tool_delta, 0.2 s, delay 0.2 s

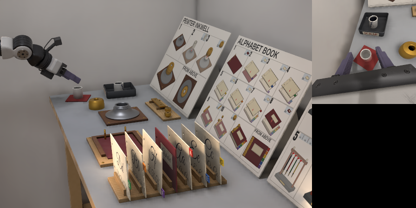R -320 473 1822, 62 62 48, 61 1 -79, 60. Base. Camera 556, -1 30 95, 100 3 0

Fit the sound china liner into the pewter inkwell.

R493499503500500500500 B500500500
